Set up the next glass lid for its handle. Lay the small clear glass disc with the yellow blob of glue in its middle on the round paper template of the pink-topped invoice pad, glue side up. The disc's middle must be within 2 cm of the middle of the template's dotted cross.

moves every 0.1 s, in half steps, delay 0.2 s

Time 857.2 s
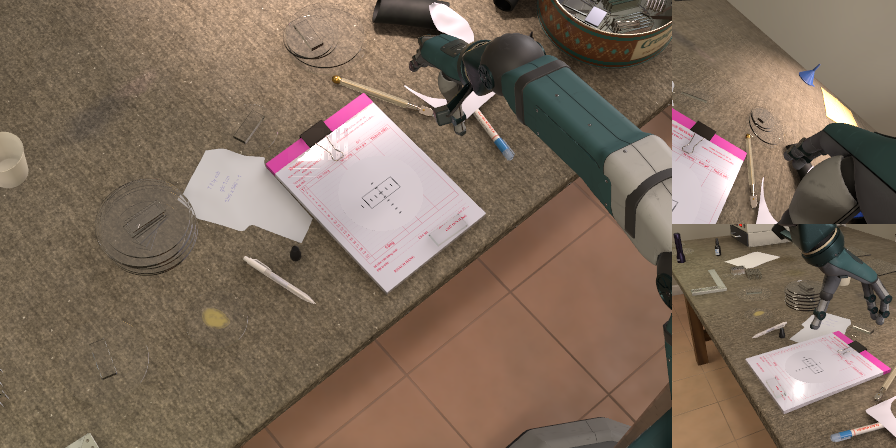C564 R539822462500600500454500589096t515488623i521606624m504606625e596748362

hold
R489502487499502503500
R472504471497504508500
R453508450498508514500
R437512436496508520500
R427516425496510522500
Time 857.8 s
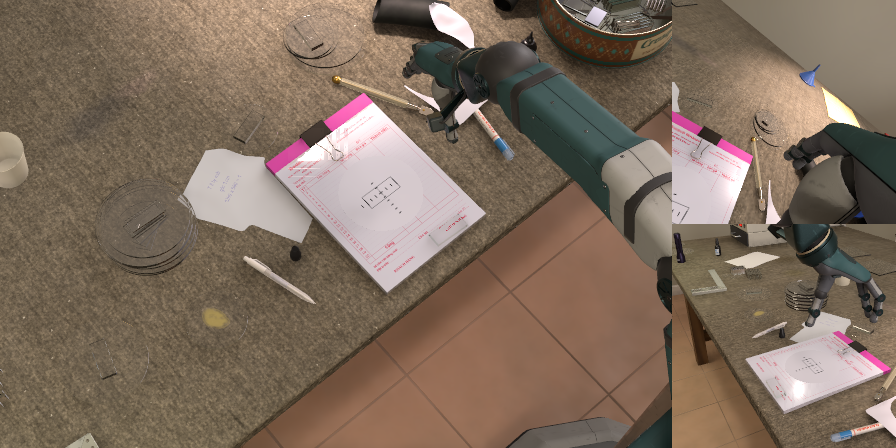C564 R536823458496600499456499590096t515488623i521606624m504606625e596747361

R423518422494508523500
R423520422494508523500
R421524423492506524500
R421526423491506522500
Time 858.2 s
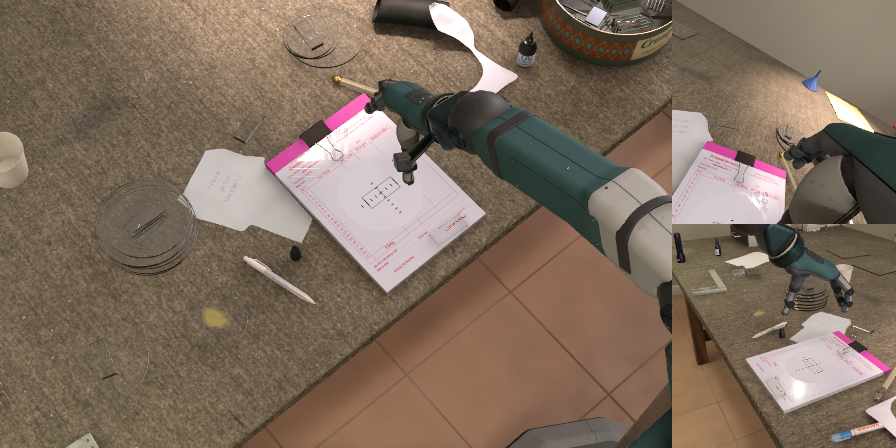C564 R521826444480598496462496592096t515488623i521606624m504606625e595745354

R423530422491504522500
R424532424491504522500
R424536424489504523500
R428540427488504521500
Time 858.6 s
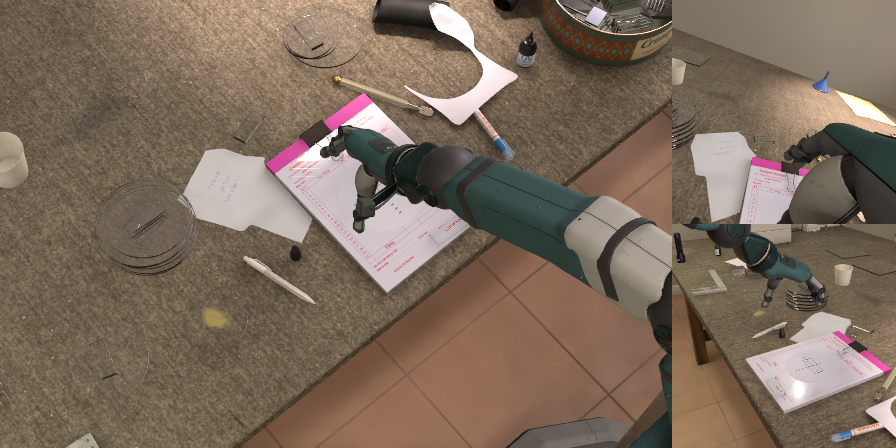C564 R505832428465593492466495594096t515488623i521606624m504606625e592744351

R431542429487502520500
R441538440490502516500
R454532452491502513500
R471522470494502510500
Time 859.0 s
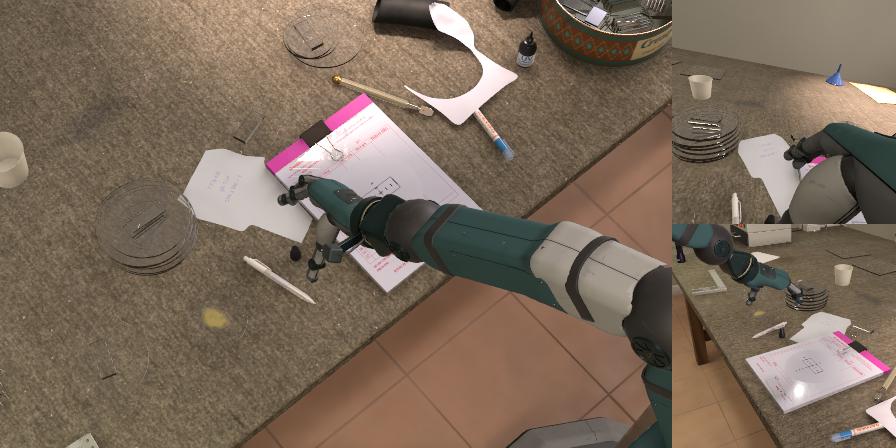C564 R491839414452586486469498595096t515488623i521606624m504606625e586746350

R486510485
hold
hold
hold
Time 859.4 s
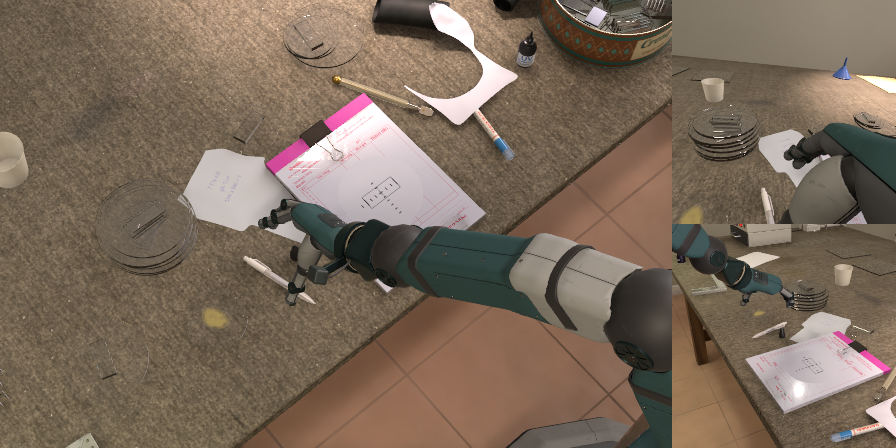C564 R485843409447583483470500595096t515488623i521606624m504606625e582748350

Rm500498500
Ri498500500m500481499
Ri496500500m500456485
Ri495500500m501444462
Ri496500500m502457456
Rm502480467
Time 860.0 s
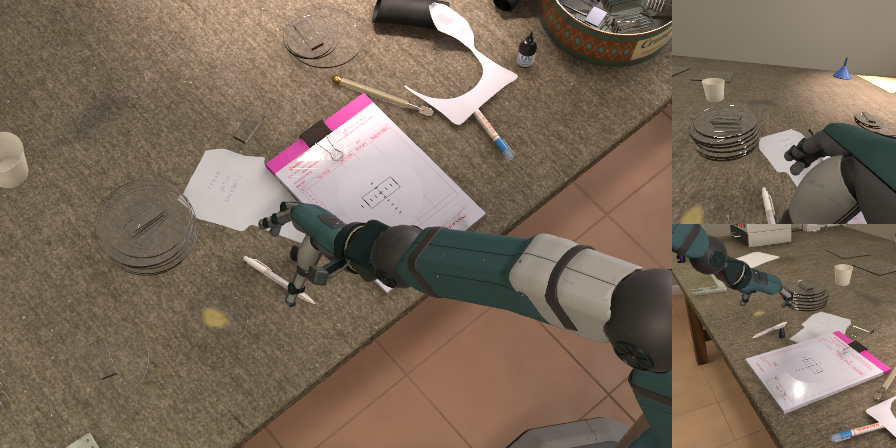C564 R485843409447583483470500595093t515488623i519606624m504586623e582748350

hold
Rm501498493
Rt500501501i500498501m500500495
R490506494500498500500t500512501i500490501
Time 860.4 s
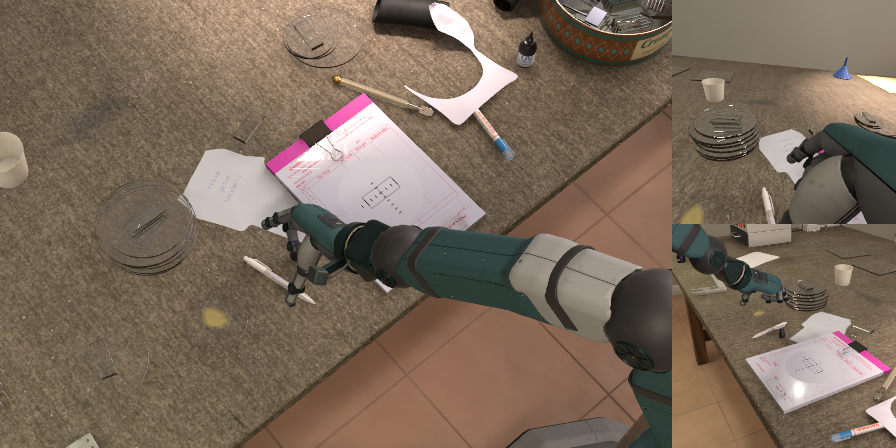C564 R485843409447583483470500595072t515488623i516605624m506544579e582748350

R472516485500494500500i500491501
R451530473500490500500t500512501i500493500
R438544466500488500500t500505500i500497500
R437550464500488500500t500506500i500487501m500500499
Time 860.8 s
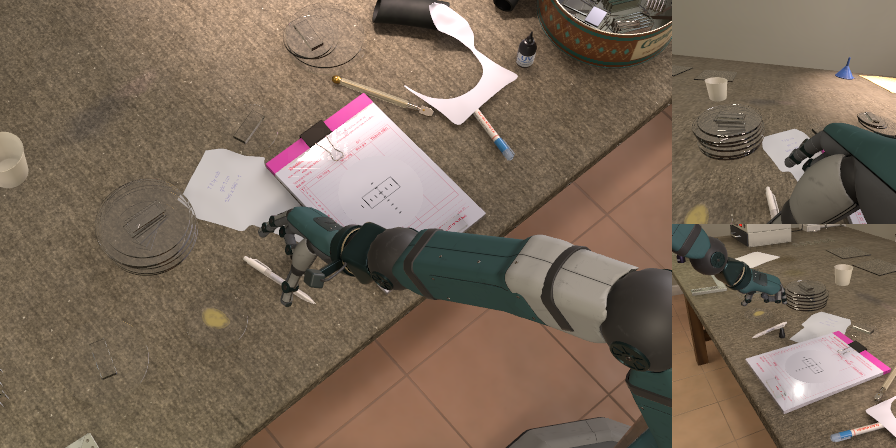C564 R483844407447583482468500595060t515495625i516597625m506544574e580749350

R445550470500490500500t500500499i500497500m500500501
R458542474t500511500i500487500m500500499
R471532483501496502500t500498499i500504499m500500501
R483520488
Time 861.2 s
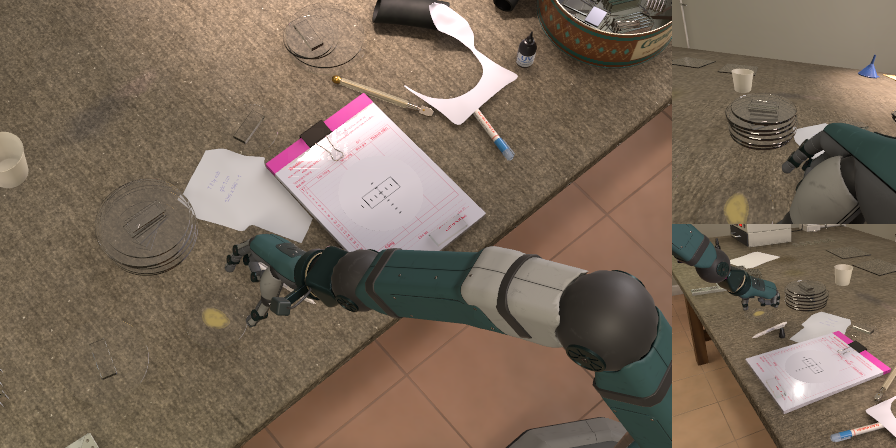C564 R471854401449583478461500592047t515504625i516588626m506544574e570755352

hold
R499502498500500500500
hold
hold
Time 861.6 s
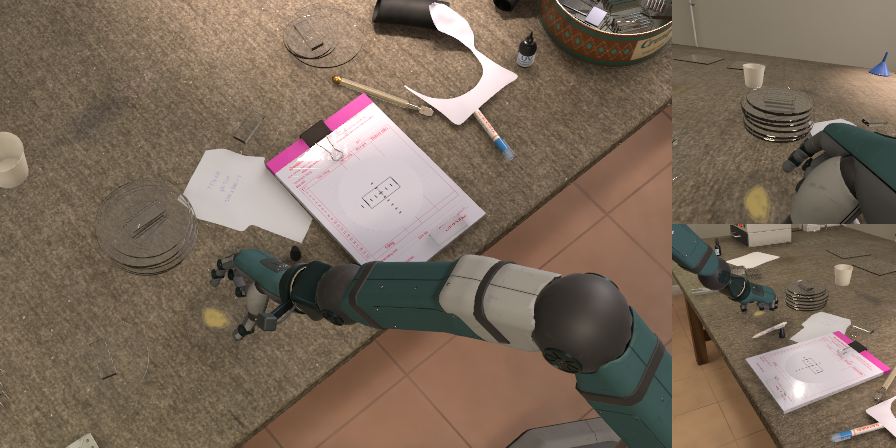C564 R467859398449583477459500591049t516503624i516591625m506544575e566758353

R495502498
R486508494500498500500
R481514489500496500500
R481514489
R487510493
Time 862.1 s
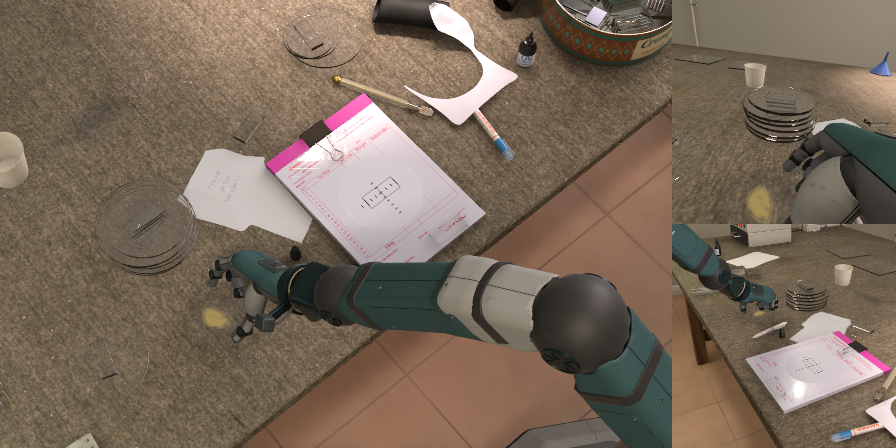C564 R466859398449583477458500591051t515502624i516591625m506544575e565759353

R494510496
R497510499
R499510498
R500508500i499501501
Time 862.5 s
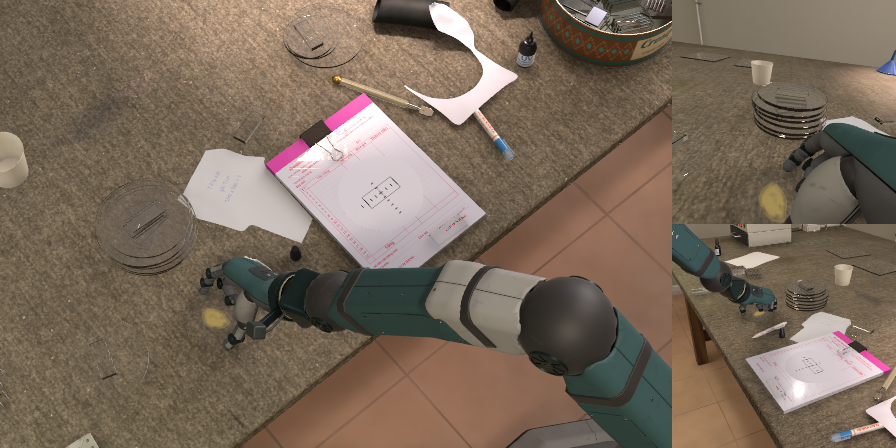C564 R463862396450583476457500590051t515502624i516591625m506544575e563761353

R500508500t499500500
hold
hold
hold
Rt499505496i499493492
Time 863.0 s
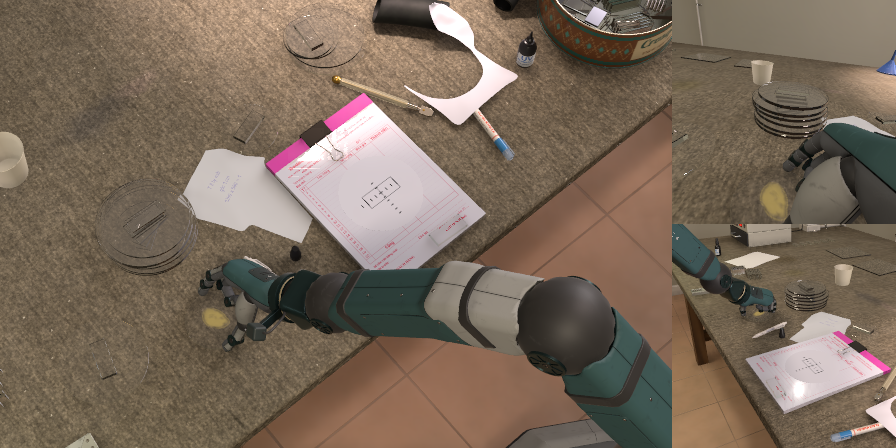C564 R463862396449583476457499590051t516501624i515592626m506544575e562762354

Rt499507493i500491489
Rt499507493i500494493
Rt498505497i500498501
Rt499507504i501489503m500500498
R501502502t500512505i502481501m500500497
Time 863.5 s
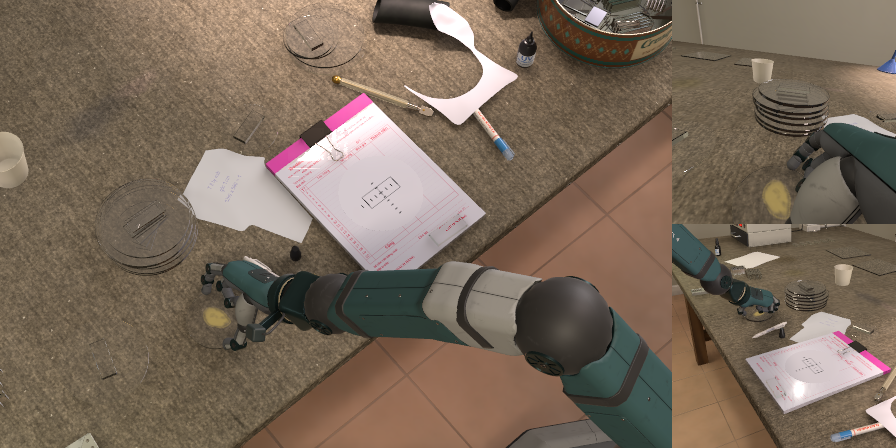C564 R463863396450583476457500590048t517504619i515591617m506544575e562762354

R500508500t501517504i502478499
Rt499519501m500500497
Rt498521497i501482496m500500497
Ri501481496m500500497
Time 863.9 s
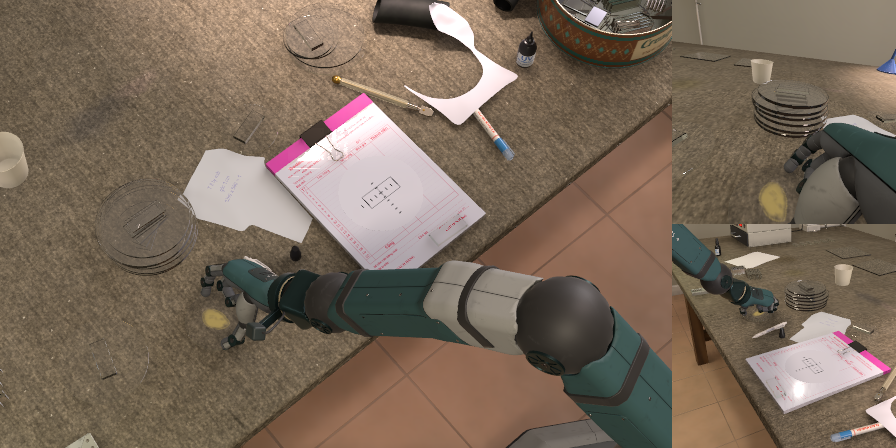C564 R463863396449583476457500590046t518504623i516587621m506544572e562762354

Rt498519497m500500497
hold
Rm500500497
R502504504
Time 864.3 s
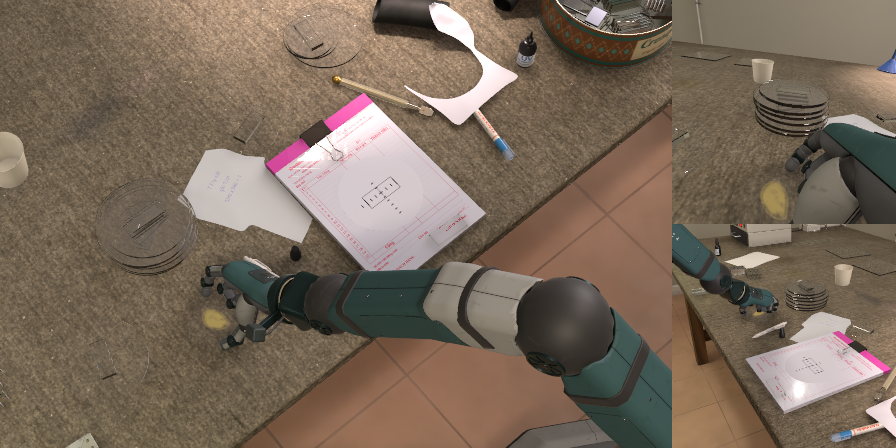C564 R463863396450583476457500590046t518506623i515589620m506544568e562762354

R502498504t497518497m500500497
R503488505
R505476506m500501497
R514466515500502500500
R528460524500506500500
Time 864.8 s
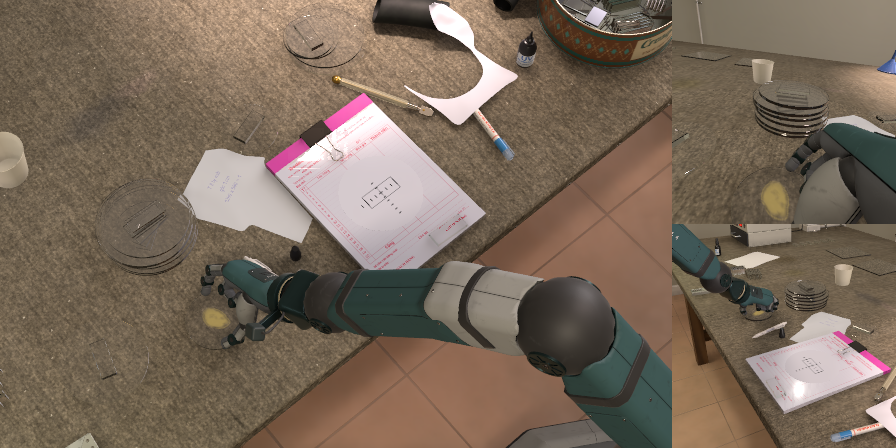C564 R463862396450583476457500590045t517506623i515590620m506544565e562761353

R546458538500510500500
R563460551500514500500
R573468562500516500500
R580476567500518500500
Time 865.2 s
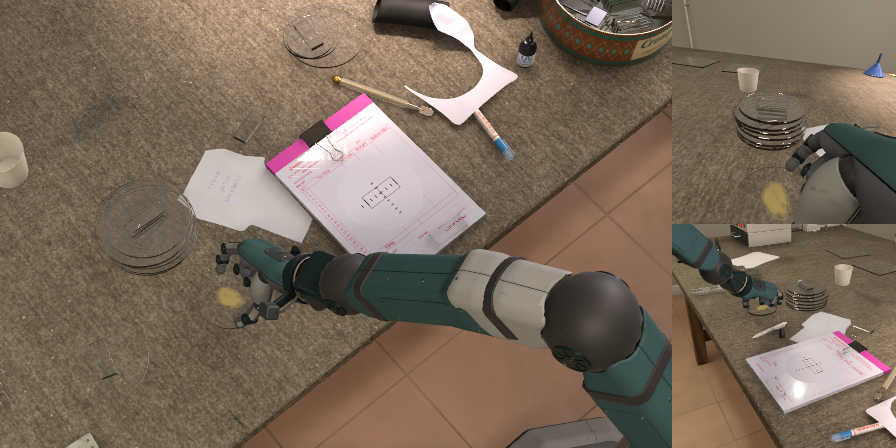C564 R470854402448583478461500592046t516506623i515590620m506545563e568757353

R582482571500518500500
R585488572502518499500
R585494572502520499500
R585498572500520500500
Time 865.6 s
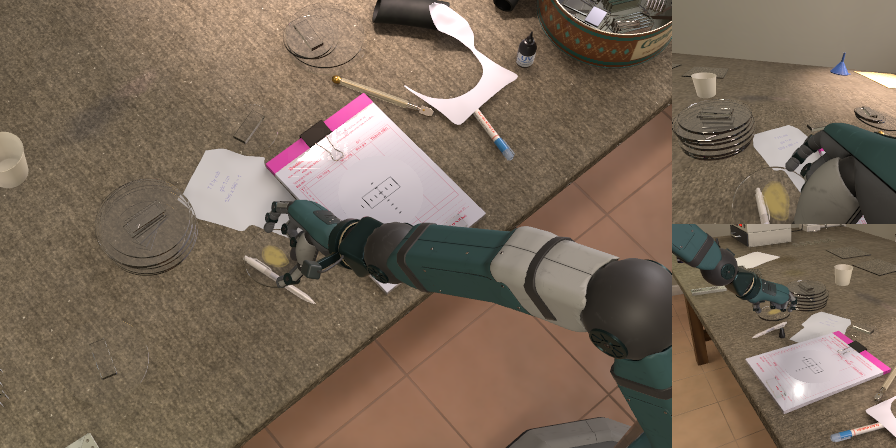C564 R486849415446583485474500596046t516506623i515590620m506545563e577752354

R585502572499520498500
R586506573499520498500
R584512570500520500500
R580518567500520500500
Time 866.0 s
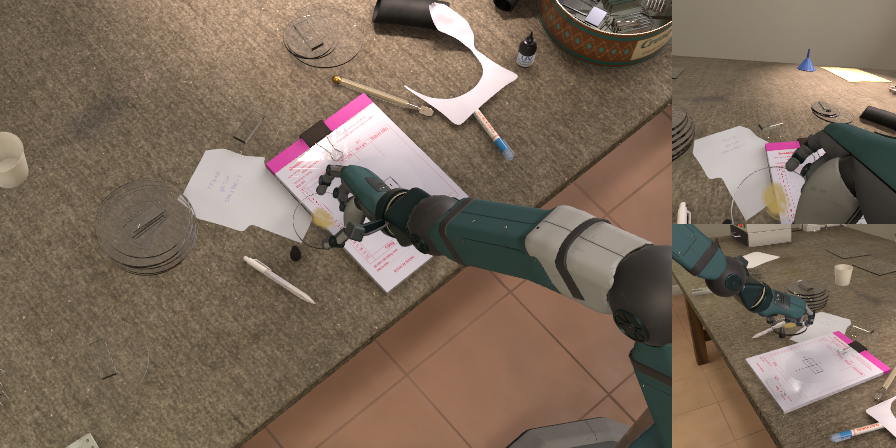C564 R503849430445583493487500599046t516506623i515590620m506545563e584750357

R570524559500516500500
R558528549502514499500
R541528533502510499500
R525526519
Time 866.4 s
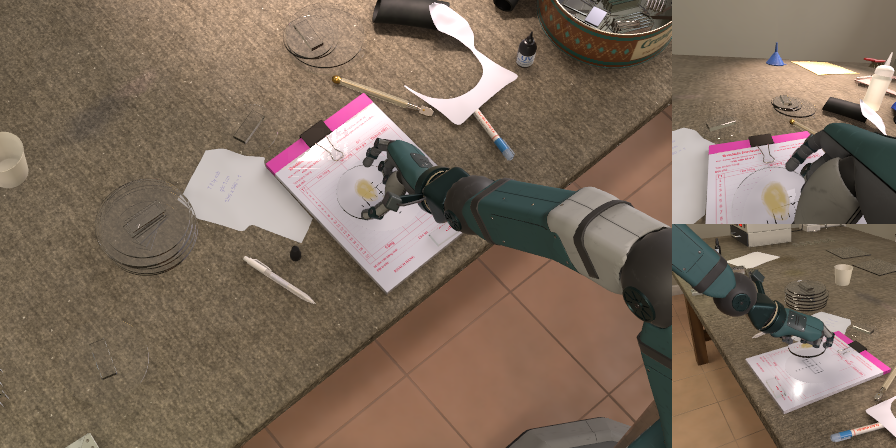C564 R517853443444583500500500600046t516506623i515590620m506545563e588750362

R513518509
Rt500517497
hold
hold
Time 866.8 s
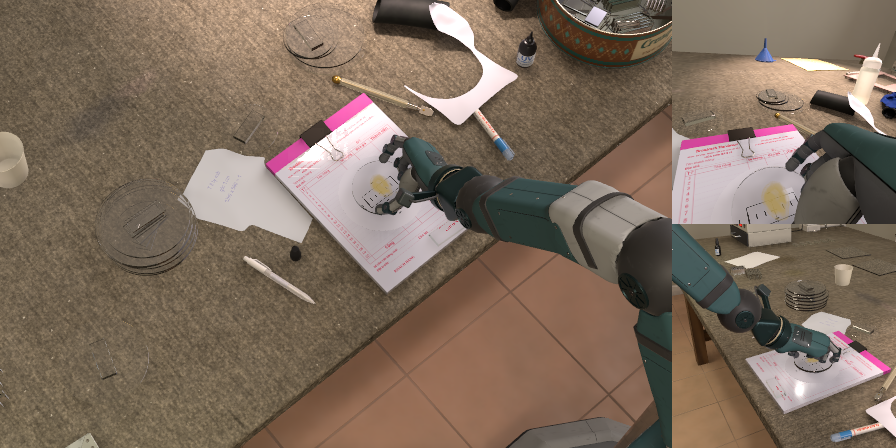C564 R522857446444583502503500600046t516506623i515590620m506545563e588752366

R502508499
R502514499
R502516499
R500512500
R500508500
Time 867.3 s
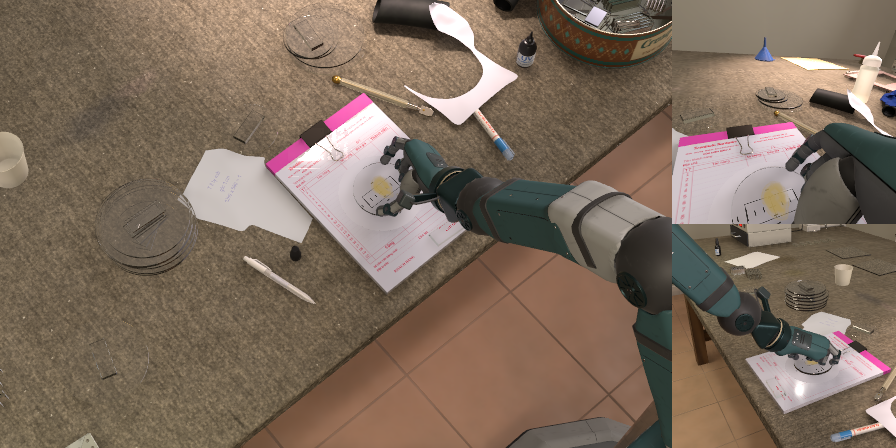C564 R522859446444583502503500600046t516506623i515590620m506545563e587753366

R500506500
R500506500
hold
hold
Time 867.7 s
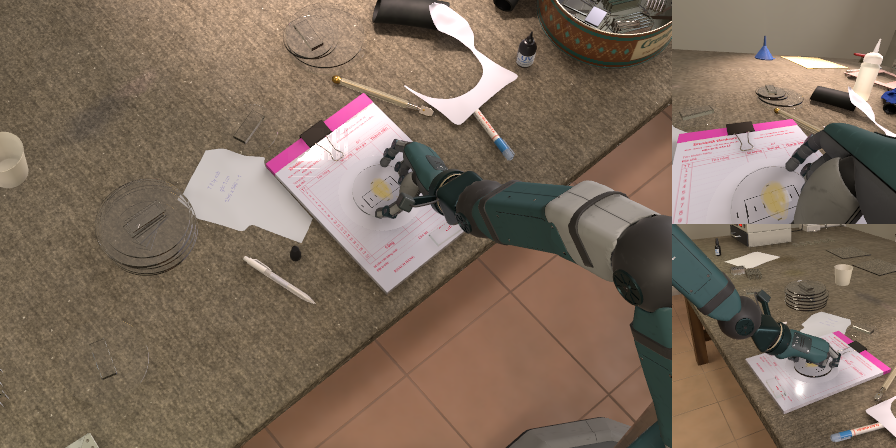C564 R522860446444583502503499600046t518506623i515590620m506545563e587754367

R501502502t498513499i502484499
R501500502t499504500i501495500
R503496501500500500500t500499501i500501502
R503494501t497497501i499504505
R501492502t498495502i500506505
R500490500500500500500t501485501i500515502m500499505
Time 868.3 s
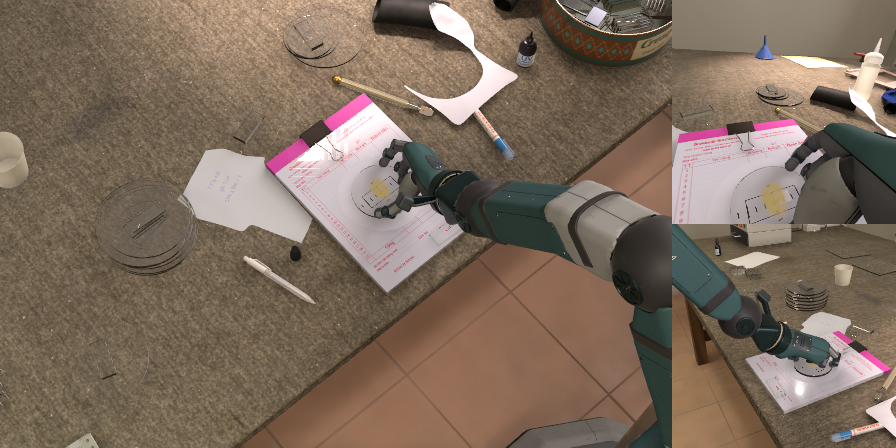C564 R522860446444583502503500600046t518506623i515589620m506545563e587754367

R502480499t501486499i501513499m500498507
R504470498t499489499i500508499m500499509
R512454492t498495499m500500506
R521440483499500498500i500501500m500501504
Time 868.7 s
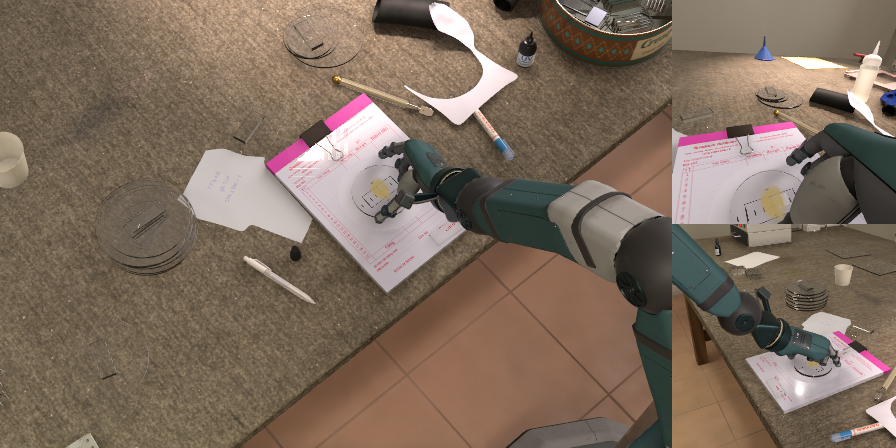C564 R522858446444583502503500600066t518493624i515605624m506543567e588753366

R538426470499502498500t499499500m500500502
R554424460499504498500m500500502
R564434453499504498500
R564446450499504498500
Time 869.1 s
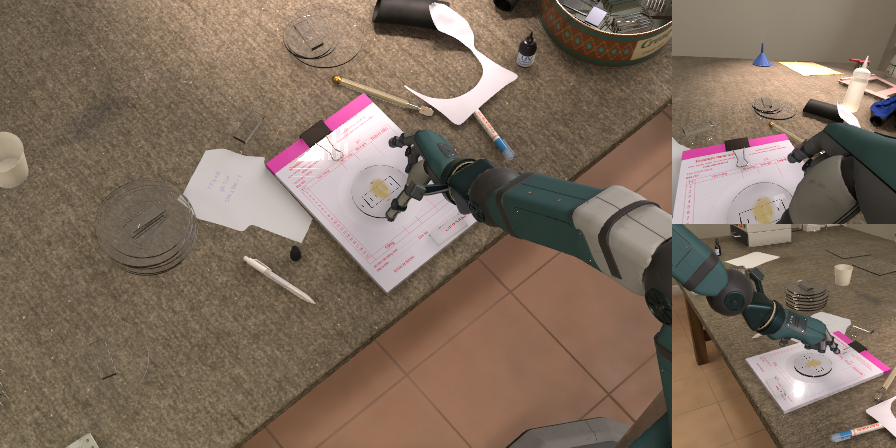C564 R526846443445584502504500600071t516488623i515606624m506544573e594746357

R556462456499504498500
R544472467
R524486481499502498500
hold
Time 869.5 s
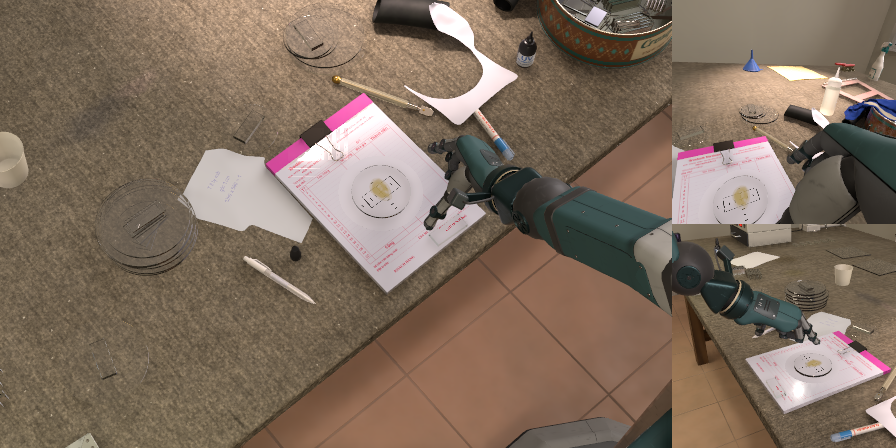C564 R539835433446584504508500600071t515488623i515604624m506543574e605740342

hold
R500500500
hold
hold
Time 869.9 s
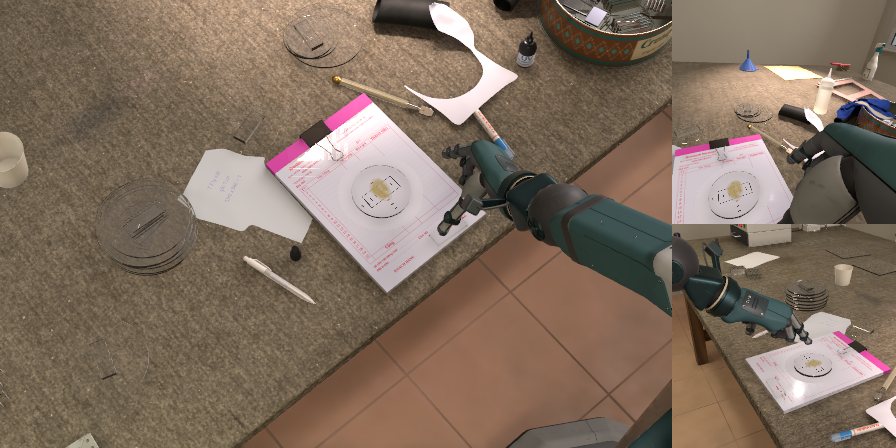C564 R542833431446584505509500600071t515488623i515604624m506543574e607739339

hold
hold
hold
hold
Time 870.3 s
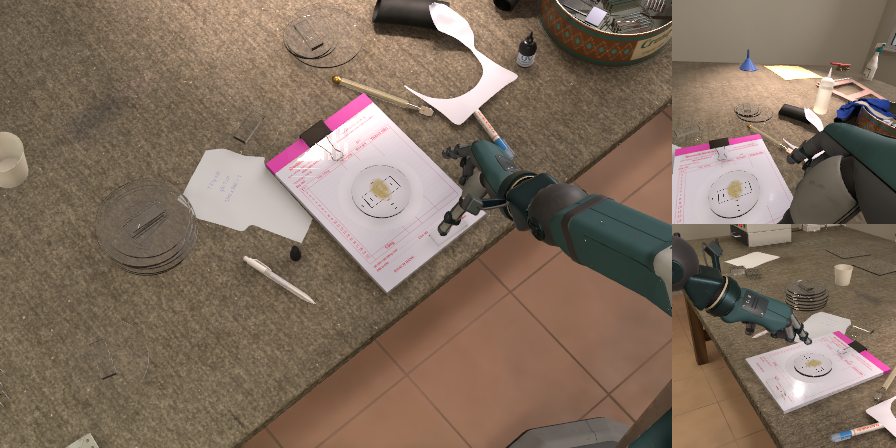C564 R542833431446584504508500600071t515488623i515604624m506543574e607739338

hold
hold
hold
hold
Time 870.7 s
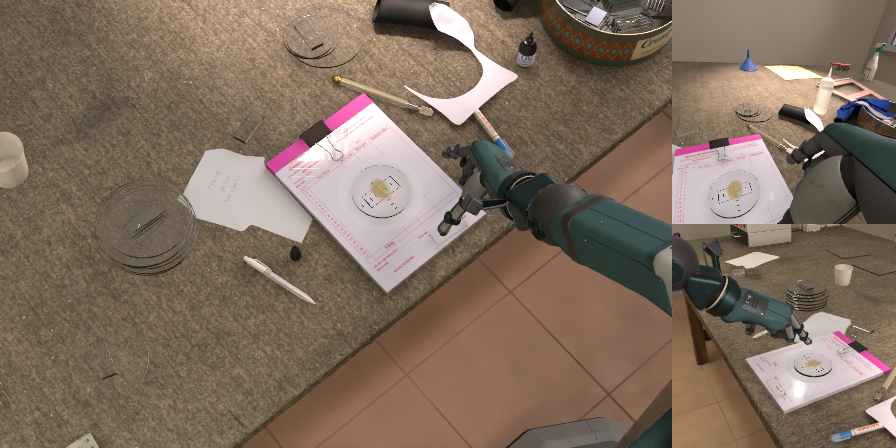C564 R542833431446584504508500600071t515488623i515604624m506543574e607739338

done
